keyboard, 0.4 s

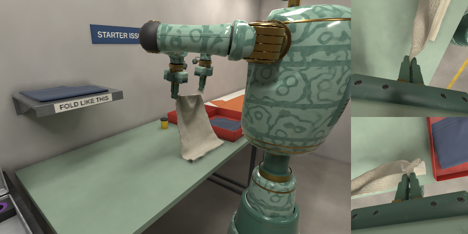R 144 221 1138, -9 99 8, 67 0 75, 5. L -8 225 972, -8 99 7, 74 11 -66, 3. Base. Camera 554, 0 32 95, 100 1 0

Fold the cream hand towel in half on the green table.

R> a10 f12 w9 L> a10 f12 w9 i1 j1 x2
